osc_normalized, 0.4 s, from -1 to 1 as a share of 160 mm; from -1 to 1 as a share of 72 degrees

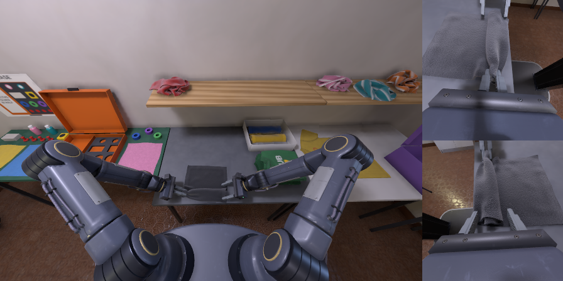R 355 -72 27, 0 76 -65, 100 -1 0, 65. L 350 148 23, -1 -75 -66, -100 1 0, 11. Base. Head 0 48. Camera 51 0 775, 67 0 -74, 0 -100 0

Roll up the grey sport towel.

[-0.007, -0.001, -0.019, 0.000, 0.001, -0.003, -0.19, 0.000, 0.000, 0.000, 0.000, 0.000, 0.000, 0.90, 0.000, 0.000, 0.000, 0.000, 0.000]
